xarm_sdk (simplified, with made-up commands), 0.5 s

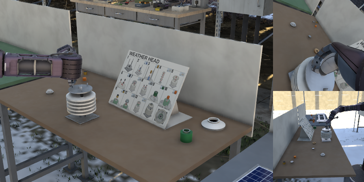R 573 -144 177, 0 6 -100, 95 31 2, 19, tips 13 24 105, 20 56 105, 5 56 105, -9 36 47, -18 35 43. Base. Camera -741 -1252 791, 81 46 -36, 49 -87 -1
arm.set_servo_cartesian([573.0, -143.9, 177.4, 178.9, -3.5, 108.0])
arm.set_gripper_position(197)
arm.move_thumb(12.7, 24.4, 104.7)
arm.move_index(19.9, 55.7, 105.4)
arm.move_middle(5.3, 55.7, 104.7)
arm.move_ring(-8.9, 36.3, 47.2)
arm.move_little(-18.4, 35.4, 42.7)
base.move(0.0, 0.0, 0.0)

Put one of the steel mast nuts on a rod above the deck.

arm.set_servo_cartesian([572.9, -144.7, 169.7, 178.9, -3.5, 108.0])
arm.set_gripper_position(44)
arm.move_thumb(11.7, 24.7, 104.6)
arm.move_index(20.0, 54.9, 105.4)
arm.move_middle(5.3, 54.9, 104.9)
arm.move_ring(-9.1, 36.6, 47.1)
arm.move_little(-17.9, 34.8, 43.2)
base.move(0.1, -0.2, 0.0)
